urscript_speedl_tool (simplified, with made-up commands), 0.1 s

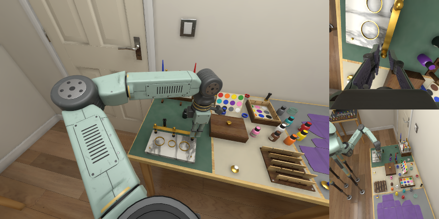R 133 463 361, -1 100 1, -3 -1 100, 20. Base. Camera 546, 0 68 73, 100 0 0

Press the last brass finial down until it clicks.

speedl(in_tool([0.000, 0.000, 0.000, 0.00, 0.00, 0.00]), a=5)
rq_move(200)
set_base([0.000, 0.000, 0.00])
